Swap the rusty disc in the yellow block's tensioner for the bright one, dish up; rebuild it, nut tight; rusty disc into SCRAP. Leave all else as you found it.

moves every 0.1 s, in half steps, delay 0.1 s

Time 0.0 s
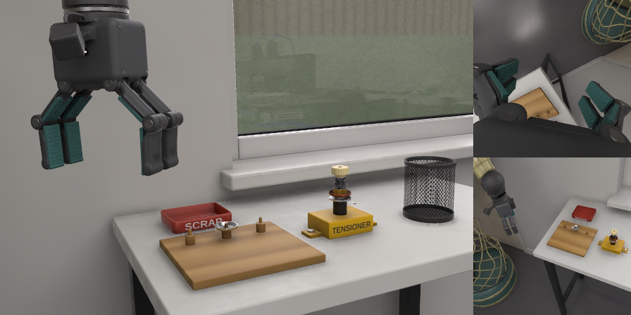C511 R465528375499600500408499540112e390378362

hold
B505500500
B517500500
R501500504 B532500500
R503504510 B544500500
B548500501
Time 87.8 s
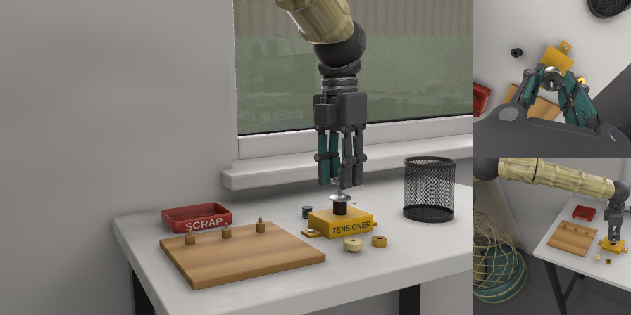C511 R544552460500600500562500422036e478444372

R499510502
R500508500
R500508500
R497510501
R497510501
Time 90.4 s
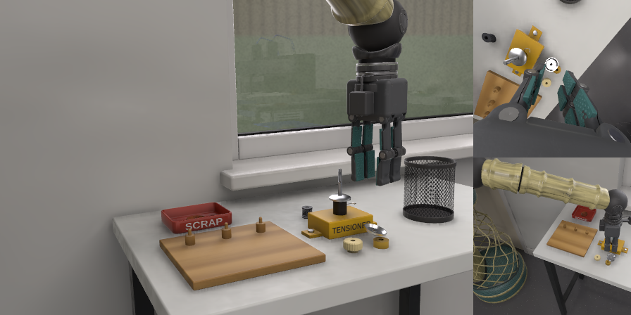C511 R556547441499600501562501422035e481442359

hold
hold
R482488504
hold
R485494506500500500513
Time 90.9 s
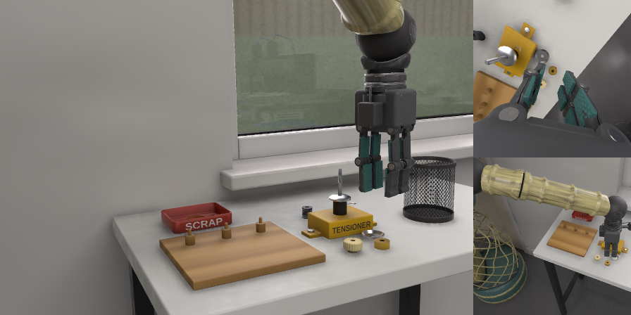C511 R557550440500600500562501422035e480440357

hold
hold
hold
hold
hold
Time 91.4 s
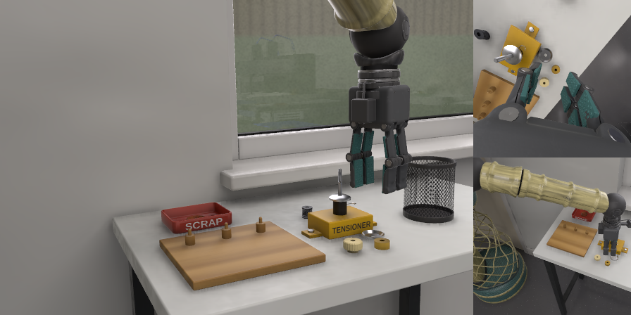C511 R555548441500600500562500422048e480439357

hold
hold
hold
hold
hold
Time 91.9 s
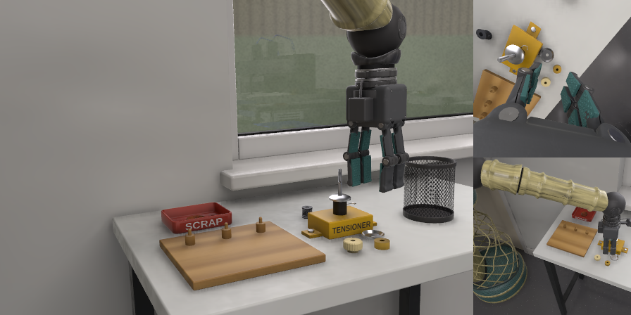C511 R554548441500600500563500422048e481443357

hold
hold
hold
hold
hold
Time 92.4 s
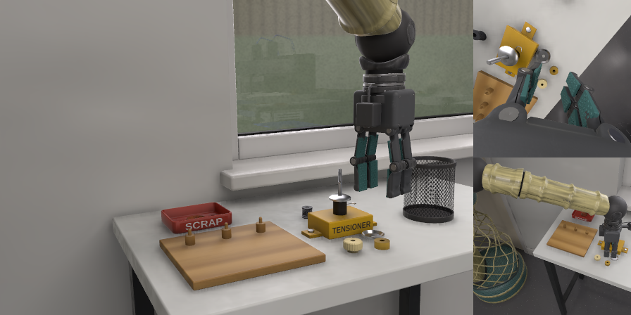C511 R556550440499600501562501422048e481444357

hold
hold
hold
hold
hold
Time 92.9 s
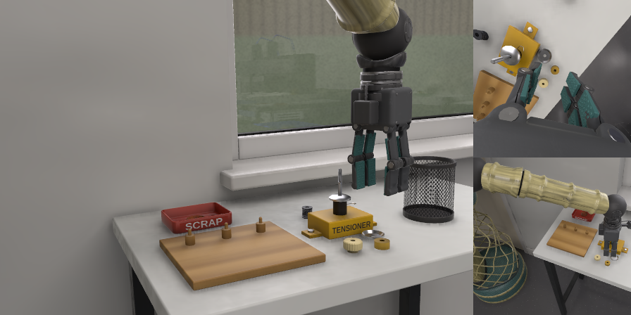C511 R555549440500600501562501422048e481442357

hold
R497504501
hold
hold
hold
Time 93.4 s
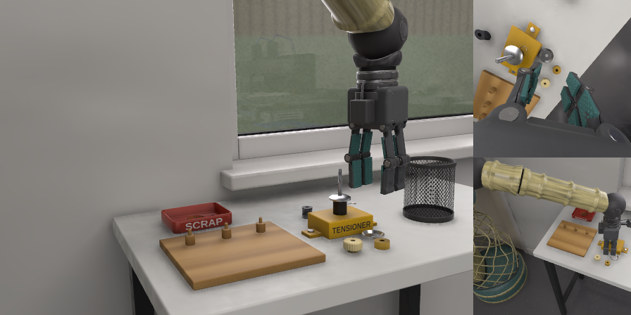C511 R554549441500600500562500422048e481443358

R506504506500536500500
R509504518500574500500
R507506530500592500500
R500512530501594498500
R498520523501594498500
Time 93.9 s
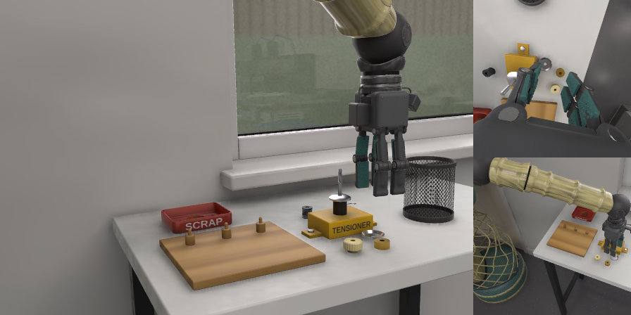C511 R556551444499600500523500403048e479443365

R497526516501596498500
R496534511501596498500
R495534507501596498500
R497532501500592500500
R501526498500586500500
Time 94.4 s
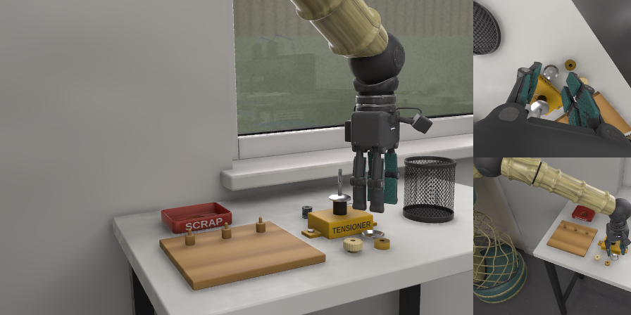C511 R556559449500600500431500427048e475444378

R503520497501562498500
R503514497501534498500
R501508498500514500500
R497502501
R495498502
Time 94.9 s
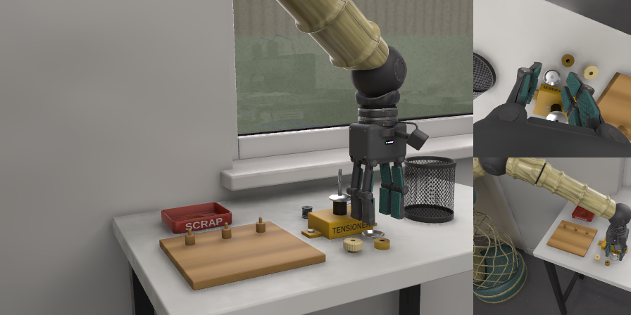C511 R557564448500600500408500460048e474447384

hold
hold
hold
hold
hold
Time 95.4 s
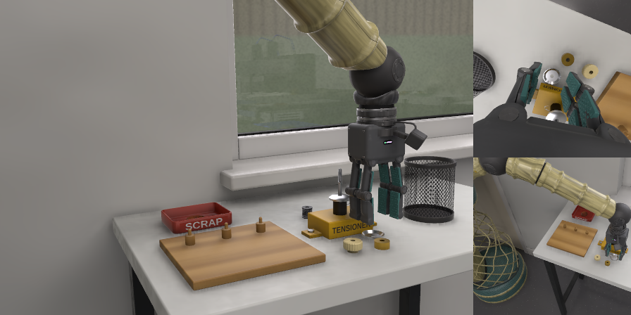C511 R557564448500600500409500460048e474447384

hold
hold
hold
R500498500
R500496500
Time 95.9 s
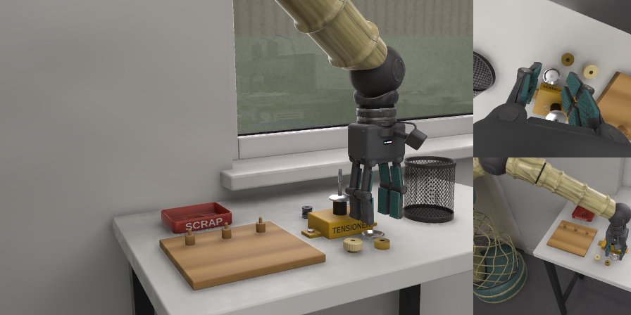C511 R556564448500600500409500459048e474447384

hold
hold
hold
hold
R495502502500502500500
R492506504
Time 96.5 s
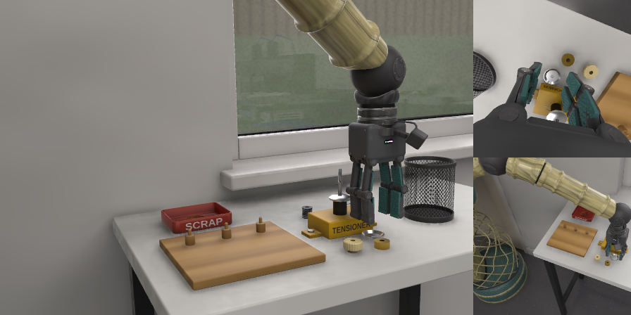C511 R557564448500600500409500460048e474447384

R492506504
R495506502
R498508499
R498498499
hold
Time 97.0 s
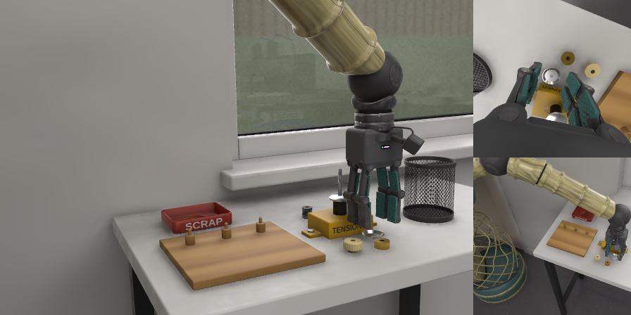C511 R556566449500600500408500460048e474448385

R497492501
hold
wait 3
R498498499
R499498497
R501502496
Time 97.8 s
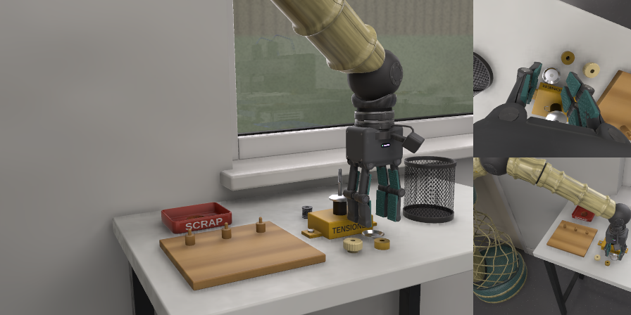C511 R556565449500600500408500460048e474447384

R501506498
R498508499
R497508501
R497508501
R498508499
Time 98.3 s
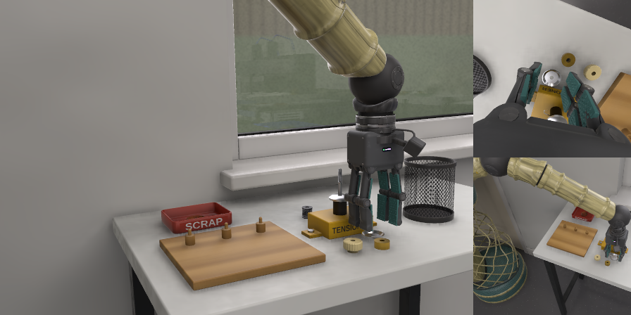C511 R556567448500600500408500460048e474448385

R498510499
R498510499
R497508501
R497508501
R498508499
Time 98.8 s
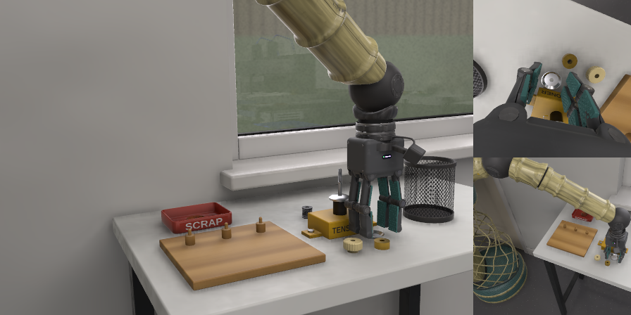C511 R556570448500600500408500460048e475450385

R498508499
R498508499
R498508499
R498508499
R498498499
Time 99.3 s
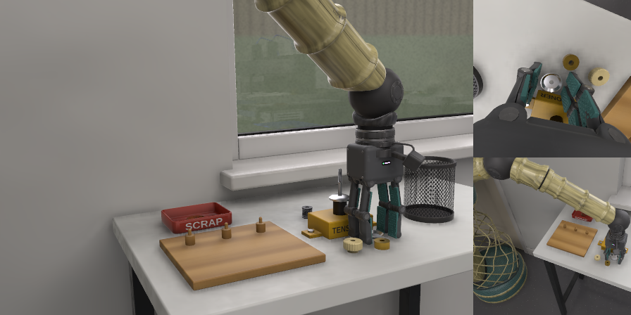C511 R556573448500600500408500460048e475452386

hold
hold
hold
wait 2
R497498501
R497496503
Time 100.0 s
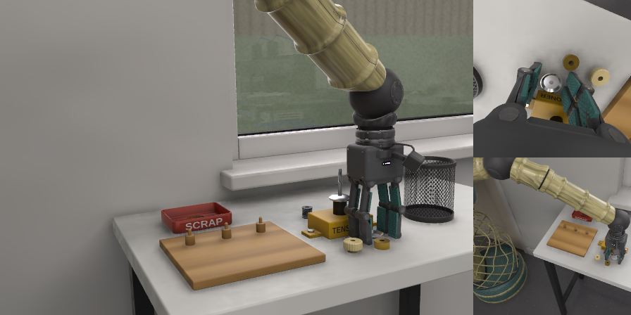C511 R556573448500600500408500460048e475452386

R496496505501500498485
hold
R497496501
hold
hold
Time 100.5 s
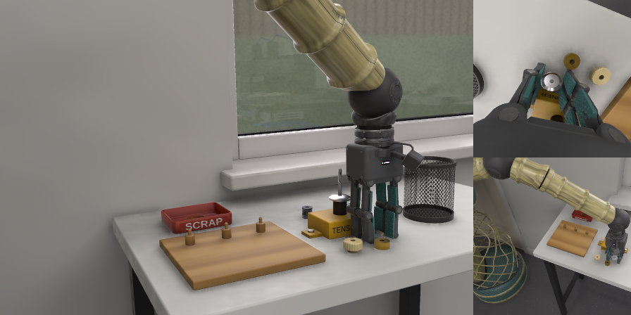C511 R556572449500600500408500461036e475451386

R497498501500500500495
hold
hold
R498494499
R499490497
R499484496
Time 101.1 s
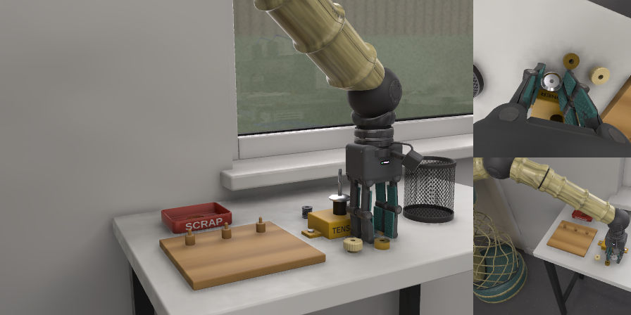C511 R556572449500600500408500461036e475451386

R499478497
R500472500
R499470502
R497468501
R498464499
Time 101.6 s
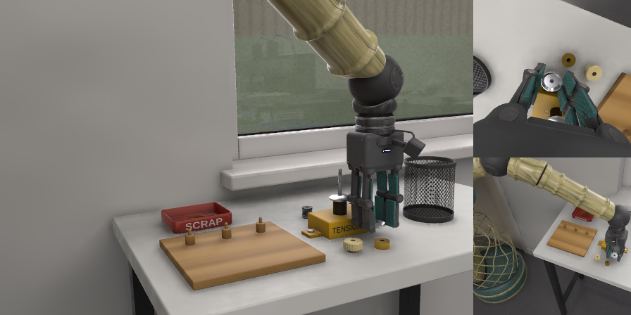C511 R556567448500600500408500460036e474448384

R498468499
R496474499500498500500
R497474501500496500500
R497468501500492500500
R495460502499484502500
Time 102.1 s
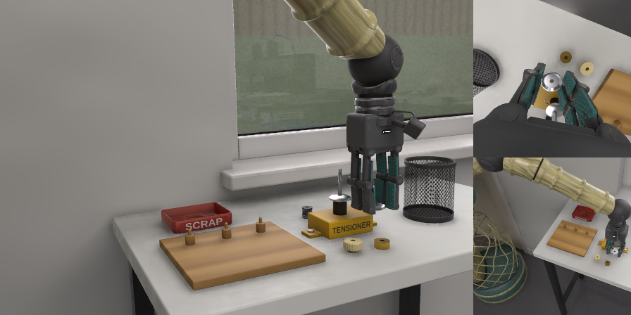C511 R556559448500600500409500459036e473443383

R492454506499474502500
R490450509500456500500
R485452512500436500500
R478456520500418500500
R474464525498406499500
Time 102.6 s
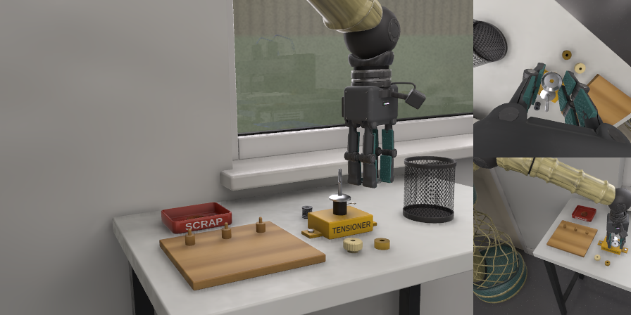C511 R554547450500600500428500431036e472437378

R471476528498400499500
R471488530497398501500
R474494527499400502500
R479498523499406502500
R484500516500422500500
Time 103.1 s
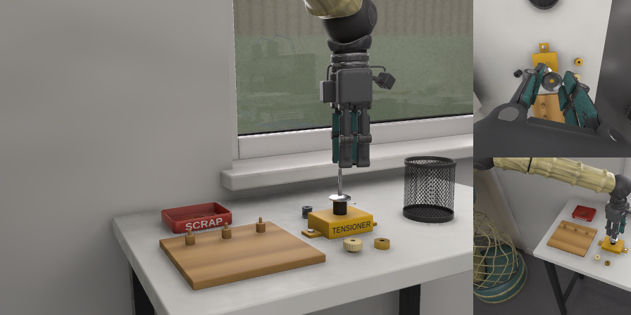C511 R547542457500600500512500401036e474437374

R488500511500442500500
R489500507502458501500
R492502506500470500500
R494502504500484500500
R497502503500494500500
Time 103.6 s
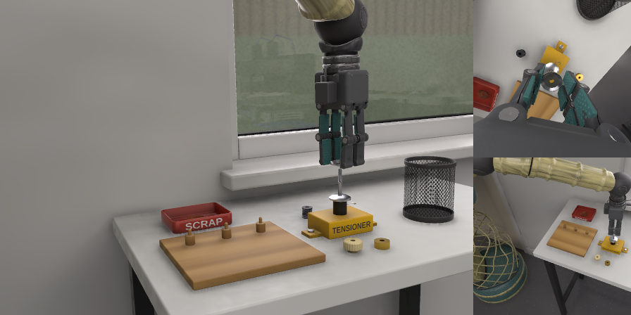C511 R544542460500600500560500420036e476440371

hold
R498500499
hold
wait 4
R498500499
R498504499500498500500
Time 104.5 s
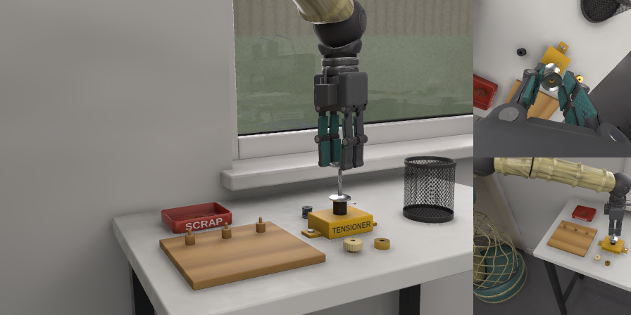C511 R544543460500600500562500421036e476440372

R498508499
R498510499
R497510501
R497510501
R498510499
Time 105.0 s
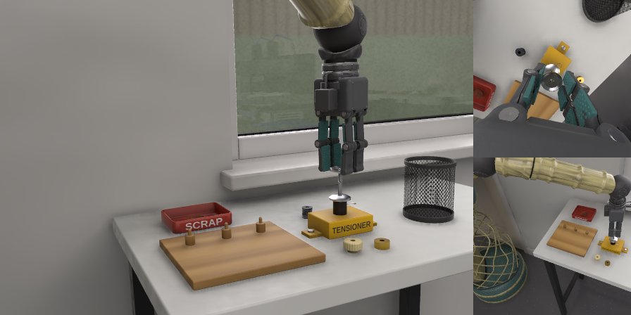C511 R544545460500600500563500422036e476441372

R498510499
R498508499
R497508501
R497508501
R498508499
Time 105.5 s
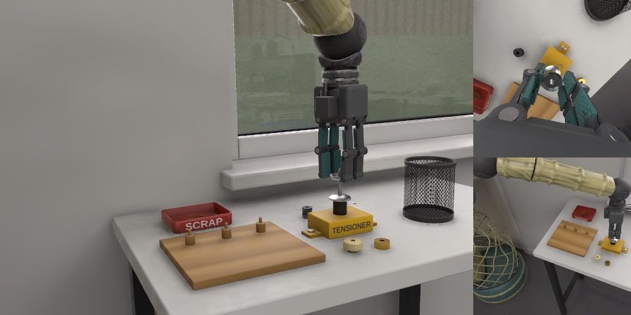C511 R544548460500600500563500422036e477443373

R498508499
R498510499
R498510499
R498510499
R497510501
